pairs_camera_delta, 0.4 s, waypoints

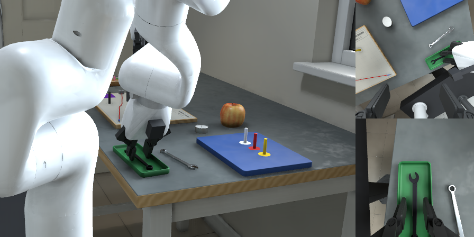R -88 70 1085, -23 76 61, 89 -9 45, 32. L -92 -154 1190, 1 98 22, -4 22 -97, 89. Camera 398, 4 -96 -27

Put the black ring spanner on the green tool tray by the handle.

R: position x=+1 y=-20 z=-6
